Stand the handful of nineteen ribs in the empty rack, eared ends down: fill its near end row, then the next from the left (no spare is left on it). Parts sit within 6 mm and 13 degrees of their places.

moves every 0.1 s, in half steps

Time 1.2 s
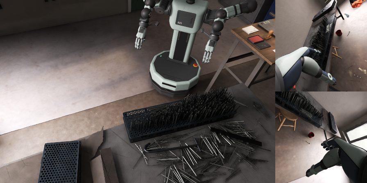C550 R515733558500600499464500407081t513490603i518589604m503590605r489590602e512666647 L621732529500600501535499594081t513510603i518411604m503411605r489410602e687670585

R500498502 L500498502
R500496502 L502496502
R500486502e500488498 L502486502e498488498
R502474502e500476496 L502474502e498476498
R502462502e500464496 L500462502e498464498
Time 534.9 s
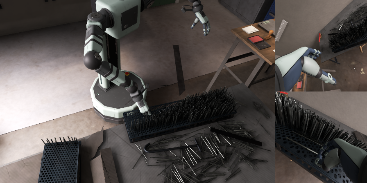C550 R527776444539591512528500404000t515532590i516544592m505536557r492534551e450683458 L600689538499600500426499568081t513510603i518411604m503411605r489410602e572627620

R504478502492498517500e518488500
R506470499488494523500e528480501
R508466497482490524500
R513466493477486526500
R515466493477484526500
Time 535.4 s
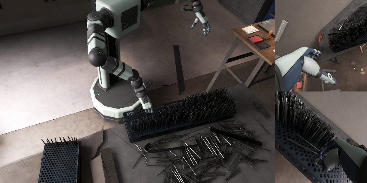C550 R529770444521598502535494407000t515531591i516544592m505537556r492535550e457678458 L600689538499600500426499568081t513510603i518411604m503411605r489410602e573627620

R515466493477484526500
R517468496475482526500
R518470498475482526500
R520470500477482526500
R520470502478482524500
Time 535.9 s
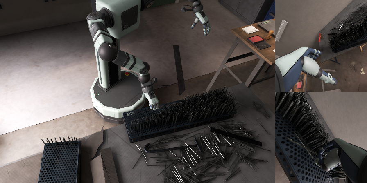C550 R533762442499598483552486416000t515531591i516544592m505537556r492535550e470671462 L600689538499600500426499568081t513510603i518411604m503411605r489410602e573627620

R522470502476482524500
R523474506475484526500e556496526
R525476507477484526500
R525478510477482526500t501504498i500498499
R525476510475482526500
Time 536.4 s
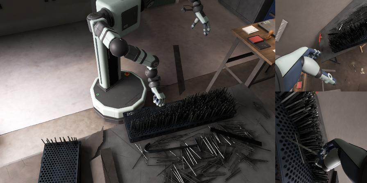C550 R539755442482591462568483429000t515531591i516544592m505537556r492535550e483669468 L600689538499600500426499568081t513510603i518411604m503411605r489410602e572627620

R525478512476482524500
R515468510478484524500
R498450504480484522500
R478428498482486520500e504438518
R459412490484488517500e492408523
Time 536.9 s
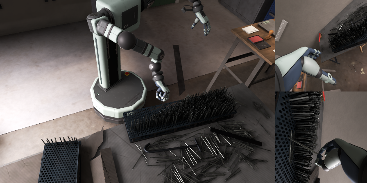C550 R541743443472576442581487443000t515532590i516545592m505537556r492535550e491661475 L600689538499600500426499568081t513510603i518411604m503411605r489410602e572627620

R440412480486492515500e478398524
R425424470489494511500e451414505
R415446462493496509500
R408470455495496506500
R402486450498498504500
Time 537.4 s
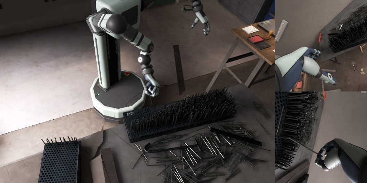C550 R522726435469568433586490449000t515532590i516545592m505537556r492535550e477642474 L600689538499600500426499568081t513510603i518411604m503411605r489410602e572627620

R403494448498498502500
R403494448
R403496448500498502500e368504473
R403496448
R403496448498498502500
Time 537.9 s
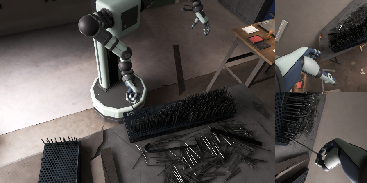C550 R496725421468566432586491450000t515532590i516545592m505537556r492535550e445640467 L600689538499600500426499568081t513510603i518411604m503411605r489410602e572627620

R403496448
R405496448498498502500
R407496449498498502500
R407498449498498502500e447488529
R403498448498498502500e493460525
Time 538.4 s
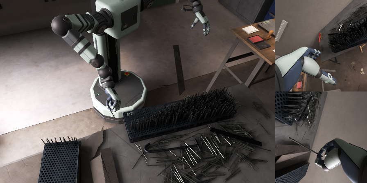C550 R471725407468565431587491451000t515532590i516545592m505537556r492535550e417643473 L600688538499600500426499568081t513510603i518411604m503411605r489410602e572627620

R401496446e522454518
R401496448498500502500e533466507
R401496448498500502500e538482498
R401494446498498502500e537496488
R403496446498498502500e530512481
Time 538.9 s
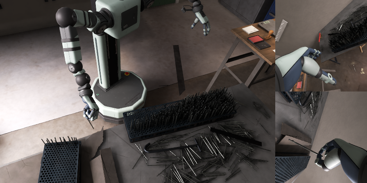C550 R445724392468563430588492453000t515532590i516545592m505537556r492535550e425636474 L600689538499600500426499568081t513510603i518411604m503411605r489410602e572627620

R403496448496500502500e504526480
R405496448496500502500e477538484
R408496453e465540489
R420496458498498502500e465542491
R439496470
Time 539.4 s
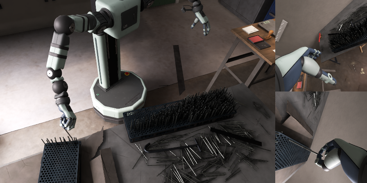C550 R421723379468561428589493454000t515532590i516545592m505537556r492535550e420644471 L600689538499600500427499568081t513510603i518411604m503411605r489410602e572627620

R464496482
R481496492
R490496495
R492498499
hold
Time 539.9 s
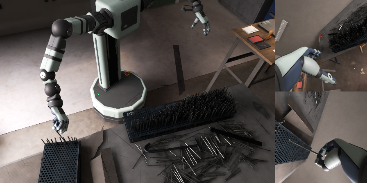C550 R415722376468561427589493455000t515532590i516545592m505537556r492535550e417648470 L600689538499600500426499568081t513510603i518411604m503411605r489410602e572627620

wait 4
R502496502
hold
hold
hold
R502506502502500500500
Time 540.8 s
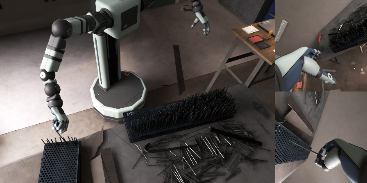C550 R415723376467561428589493454000t515532590i516545592m505537556r492535550e417648470 L600689538499600500426499568081t513510603i518411604m503411605r489410602e572627620

R502514502504500502500
R502526502504500502500
R504530502504498502500
R504536504506498503500
R503536506506500503500
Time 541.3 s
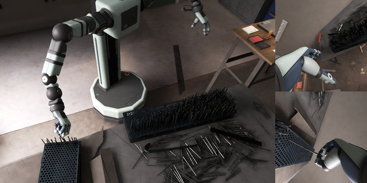C550 R416731376467563430589497455000t515532590i516545592m505537556r492535550e418652468 L600689538499600500426499568081t513510603i518411604m503411605r489410602e572627620

R503534508504500502500
R505528509
R505526509502500500500
R505526511502500500500
R503524510
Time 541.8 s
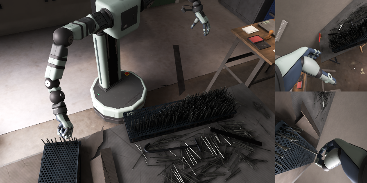C550 R417739378466564432589499455000t515532590i516545592m505537556r492535550e418656467 L600689538499600500426499568081t513510603i518411604m503411605r489410602e572627620

R503522510
R503516508
R501510508e490510501
R501504506
hold
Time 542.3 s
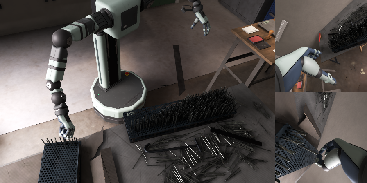C550 R418743379466564432589499455000t515532590i516545592m505537556r492535550e416659467 L600689538499600500426499568081t513510603i518411604m503411605r489410602e572627620

hold
R500498502
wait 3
R497500506
R495504510502500500500
R497506508
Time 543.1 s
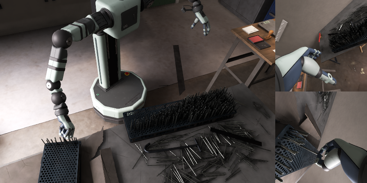C550 R417744380466565432589500455000t515532590i516545592m505537556r492535550e416659467 L600689538499600500426499568081t513510603i518411604m503411605r489410602e572627620

R500506504
R500506502
R500508502
R500508502
R500506502
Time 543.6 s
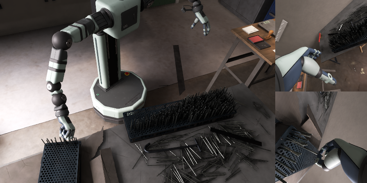C550 R417747380466565432589500455000t515532590i516545592m505537556r492535550e415661466 L600689538499600500426499568081t513510603i518411604m503411605r489410602e572627620

R500502502
hold
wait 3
R502498504
R502498504498500502500
R502496504
